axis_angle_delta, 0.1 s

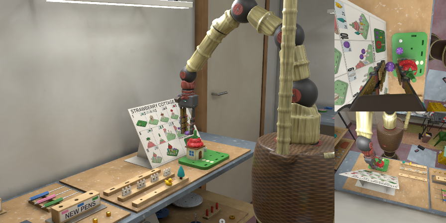R 584 96 149, 0 1 -100, -98 -21 0, 31. Base. Camera -771 1320 645, 76 -61 -21, -63 -78 -1

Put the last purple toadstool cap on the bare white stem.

position: -1.2 -4.8 -1.8; rotation: -0.99 -0.14 0.00 0.5; gripper: 2.6
